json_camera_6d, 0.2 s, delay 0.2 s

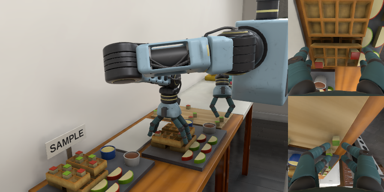R 357 85 1203, -3 99 -10, 98 1 -19, 26, tips 19 -21 131, 19 21 131, -19 21 131, -19 -21 131. L 94 148 979, 4 96 28, 86 11 -50, 112, tips 19 73 127, 19 -72 127, -19 -72 127, -19 72 128. Base. Camera 1331, -4 -96 -28
{"right": {"position": [0.357, 0.085, 1.203], "rotation": [0.192, 0.103, 0.976, 0.981, 0.014, -0.195], "gripper": 0.026, "thumb": [0.019, -0.021, 0.131], "index": [0.019, 0.021, 0.131], "middle": [-0.019, 0.021, 0.131], "ring": [-0.019, -0.021, 0.131]}, "left": {"position": [0.094, 0.148, 0.979], "rotation": [0.507, -0.256, 0.823, 0.861, 0.109, -0.496], "gripper": 0.112, "thumb": [0.019, 0.073, 0.127], "index": [0.019, -0.072, 0.127], "middle": [-0.019, -0.072, 0.127], "ring": [-0.019, 0.072, 0.128]}, "base": [0.000, 0.000, 0.000]}

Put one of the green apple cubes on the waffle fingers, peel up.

{"right": {"position": [0.357, 0.093, 1.205], "rotation": [0.192, 0.102, 0.976, 0.981, 0.016, -0.194], "gripper": 0.026, "thumb": [0.019, -0.020, 0.131], "index": [0.019, 0.020, 0.131], "middle": [-0.019, 0.021, 0.131], "ring": [-0.019, -0.021, 0.131]}, "left": {"position": [0.095, 0.148, 0.979], "rotation": [0.507, -0.256, 0.823, 0.861, 0.109, -0.496], "gripper": 0.112, "thumb": [0.019, 0.072, 0.128], "index": [0.019, -0.072, 0.128], "middle": [-0.019, -0.072, 0.128], "ring": [-0.019, 0.073, 0.127]}, "base": [0.000, 0.000, 0.000]}
